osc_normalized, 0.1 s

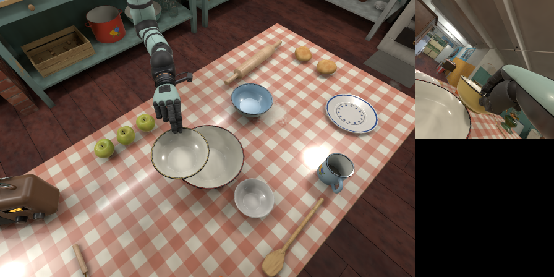R 498 -215 166, 63 -37 -68, 59 -34 73, 0, tips 15 41 123, 21 55 125, 5 54 125, -12 43 56, -28 40 51. Base. Camera 841 -397 717, -40 35 -85, 66 75 0

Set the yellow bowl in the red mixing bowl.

[0.020, 0.109, -0.017, 0.001, 0.011, 0.081, 1.00, 0.000, 0.000, 0.000, 0.000, 0.000, 0.000, 0.000, 0.000, 0.000, 0.000, 0.000, 0.000, 0.000, 0.000, 0.000, 0.000, 0.000, 0.000]
